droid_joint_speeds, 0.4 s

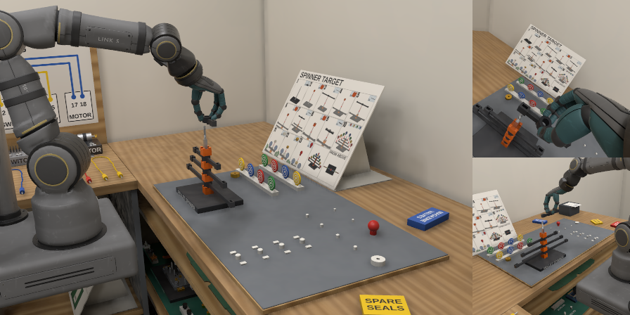R joints 23 -25 17 126 31 45 -15, 401 61 234, -1 26 -96, 100 -1 -1, 15, tips 13 25 104, 20 53 105, 6 52 105. Torso joints 492. Base. Camera -5 -1045 487, 38 88 -29, 91 -41 -4

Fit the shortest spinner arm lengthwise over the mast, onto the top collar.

[0.00, 0.07, 0.27, -0.01, -0.06, -0.17, 0.26, 1.00, 0.000, 0.000, 0.000, 0.000, 0.000, 0.000, 0.000, 0.000, 0.000, 0.001, 0.000, 0.000, 0.000]
